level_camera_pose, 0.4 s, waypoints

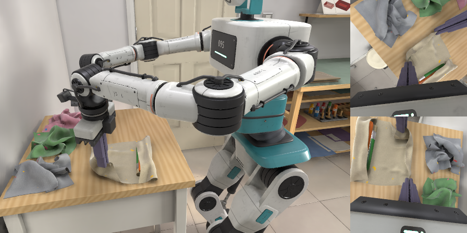R -278 436 762, -2 96 -29, -98 -7 -17, 2. L -202 415 606, -5 98 20, 21 -19 96, 2. Base. Camera 1270, 0 41 91, 100 0 0
R431609441498596471402493483002 L449604401495598520521481596002 B500500500

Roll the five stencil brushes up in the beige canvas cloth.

R431607441498596472402493483005 L448601399495598520540484590000
